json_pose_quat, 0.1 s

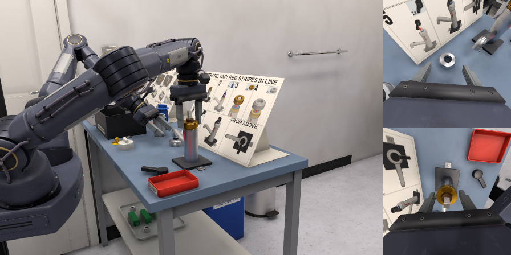R 535 -76 140, -1 0 -100, -91 -41 0, 60. L 487 152 57, 65 -40 -65, -52 -85 0, 79. Base. Camera 320 -995 377, 23 94 -26, 97 -24 -4
{"right": {"position": [0.535, -0.076, 0.140], "rotation": [0.001, 0.840, -0.542, -0.003], "gripper": 0.060}, "left": {"position": [0.487, 0.152, 0.057], "rotation": [0.115, 0.873, -0.246, 0.404], "gripper": 0.079}, "base": [0.000, 0.000, 0.000]}

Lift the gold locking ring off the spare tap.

{"right": {"position": [0.536, -0.077, 0.140], "rotation": [0.001, 0.687, -0.727, -0.003]}, "left": {"rotation": [0.115, 0.873, -0.246, 0.405]}}
